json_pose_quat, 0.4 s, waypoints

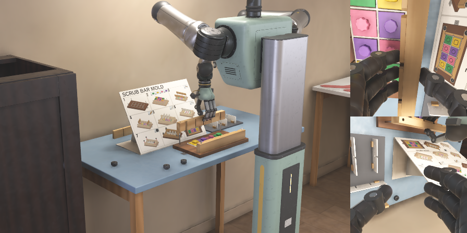R 457 -260 1148, -9 63 -77, -17 75 64, 40, tips 0 -30 145, 23 28 146, 0 28 147, -23 27 147. L 342 -23 962, -2 1 -100, 100 0 -2, 18, tips 0 19 145, 23 -17 146, 0 -17 146, -23 -17 147. Base. Camera -1256 1611 1638, 71 -64 -28, -67 -74 -1
{"right": {"position": [0.457, -0.260, 1.148], "rotation": [0.015, 0.096, -0.936, -0.338], "gripper": 0.040, "thumb": [0.000, -0.030, 0.145], "index": [0.023, 0.028, 0.146], "middle": [0.000, 0.028, 0.147], "ring": [-0.023, 0.027, 0.147]}, "left": {"position": [0.342, -0.023, 0.962], "rotation": [0.013, -0.708, -0.706, 0.004], "gripper": 0.018, "thumb": [0.000, 0.019, 0.145], "index": [0.023, -0.017, 0.146], "middle": [0.000, -0.017, 0.146], "ring": [-0.023, -0.017, 0.147]}, "base": [0.000, 0.000, 0.000]}

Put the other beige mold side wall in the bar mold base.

{"right": {"position": [0.546, -0.236, 1.149], "rotation": [0.054, 0.320, -0.924, -0.202], "gripper": 0.030, "thumb": [0.000, -0.024, 0.144], "index": [0.023, 0.022, 0.146], "middle": [0.000, 0.022, 0.146], "ring": [-0.023, 0.021, 0.146]}, "left": {"position": [0.341, -0.021, 0.958], "rotation": [0.013, -0.707, -0.707, 0.003], "gripper": 0.003, "thumb": [0.000, -0.002, 0.135], "index": [0.023, -0.005, 0.142], "middle": [0.000, -0.006, 0.142], "ring": [-0.023, -0.003, 0.141]}}
